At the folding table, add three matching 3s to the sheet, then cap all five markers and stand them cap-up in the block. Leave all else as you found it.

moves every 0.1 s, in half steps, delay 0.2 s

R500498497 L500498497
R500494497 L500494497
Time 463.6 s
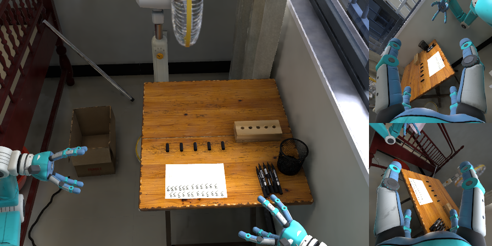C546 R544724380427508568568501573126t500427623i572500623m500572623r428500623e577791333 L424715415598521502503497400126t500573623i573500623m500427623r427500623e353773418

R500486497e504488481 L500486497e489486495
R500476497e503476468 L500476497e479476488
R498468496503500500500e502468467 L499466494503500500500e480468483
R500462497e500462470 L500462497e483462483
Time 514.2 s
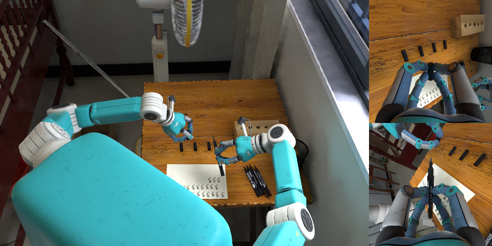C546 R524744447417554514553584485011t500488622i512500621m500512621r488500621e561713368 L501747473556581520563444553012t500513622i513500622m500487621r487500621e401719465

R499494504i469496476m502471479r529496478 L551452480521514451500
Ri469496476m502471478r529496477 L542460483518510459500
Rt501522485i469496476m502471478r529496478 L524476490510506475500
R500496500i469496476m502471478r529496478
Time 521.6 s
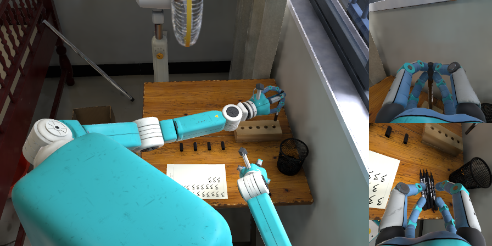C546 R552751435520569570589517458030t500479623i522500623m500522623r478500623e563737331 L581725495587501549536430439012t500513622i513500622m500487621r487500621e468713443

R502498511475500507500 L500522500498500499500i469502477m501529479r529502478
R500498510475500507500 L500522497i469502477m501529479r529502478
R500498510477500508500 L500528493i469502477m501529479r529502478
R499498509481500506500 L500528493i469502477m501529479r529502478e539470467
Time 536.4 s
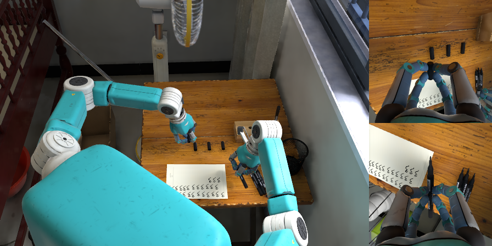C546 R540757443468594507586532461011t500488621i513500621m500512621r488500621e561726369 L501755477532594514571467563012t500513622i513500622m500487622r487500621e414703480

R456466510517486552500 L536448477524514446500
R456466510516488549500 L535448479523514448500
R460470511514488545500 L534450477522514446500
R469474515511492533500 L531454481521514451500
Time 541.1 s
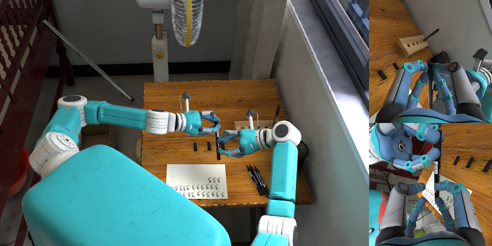C546 R529736449421556527548582470030t500478623i522500623m500522623r478500623e557730368 L525732471588537531533407519012t500513622i513500622m500487621r487500621e409719475

R522510484516510440500 L603472542560488509500
R523512482517510439500 L603472542559488508500
R524514480516512440500 L603472542559488508500
R528518478519514442500 L600474543557488507500
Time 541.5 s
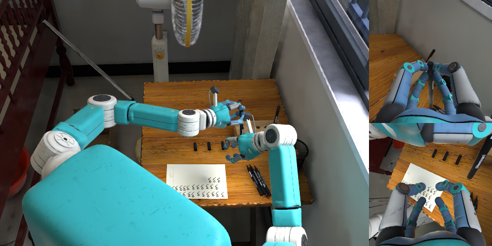C546 R535739446452579539576559474030t500479623i522500623m500522623r478500623e562732362 L547727481582524551539410481012t500513622i513500622m500487621r487500621e434716473

R533522475523516445500 L589482540550490506500
R545530468527522453500 L567506531534494505500
R553536464531526463500e517540419 L541524522516496502500
R551534468529522477500 L516520512
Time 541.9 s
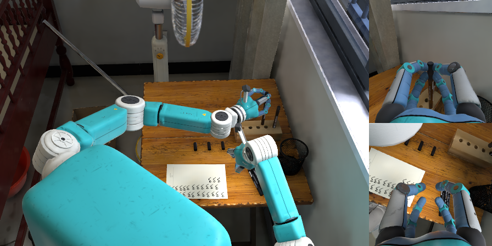C546 R542744442494583555592526471030t500479623i522500623m500522623r478500623e567736354 L569721491577504564546427450012t500513622i513500622m500487621r487500621e456712465

R539524474524516488500 L503504502
R522512484514508495500 L497500500500500500500
R506502495504502498500 L498498499
hold
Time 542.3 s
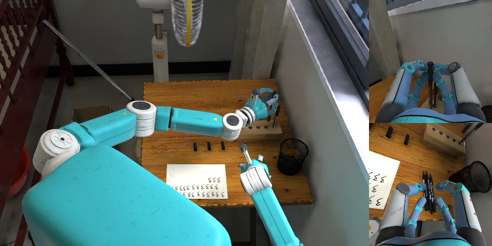C546 R553751436519569570590516460030t500479623i522500623m500522623r478500623e569744338 L574725495576500565548431445012t500513622i513500622m500487621r487500621e463712460

Li470501477r530501477
hold
L498498499
L496506502
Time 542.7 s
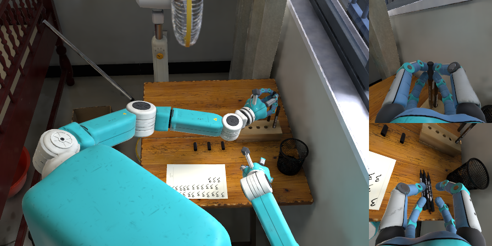C546 R554751435520568571590516459030t500479623i522500623m500522623r478500623e569745336 L574725495576500565548431445012t500513622i513500622m500487621r487500621e463712460

L495516504
L498526503
L500534500
L498532499
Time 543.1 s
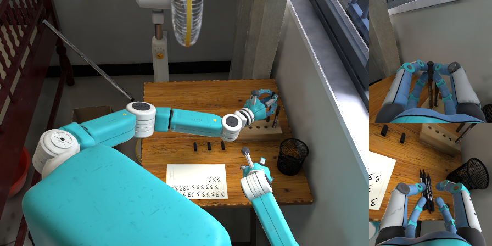C546 R554751435520568571590516459030t500479623i522500623m500522623r478500623e569745336 L574727495576500565548431445012t500513622i513500622m500487621r487500621e462713460

L498524499
L498522499
L498520499
L498512499
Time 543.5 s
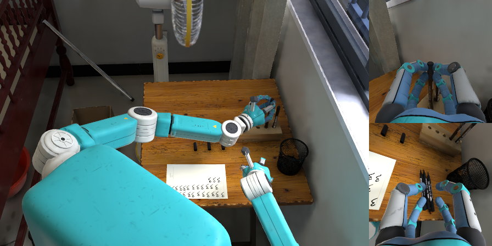C546 R554751435520568571590516459030t500479623i522500623m500522623r478500623e569745336 L574734495576500565548431445012t500513622i513500622m500487621r487500621e463717458

Li470501477r530501477
Li470501477r530501477
Li470501477r530501477
Li470501477r530501477
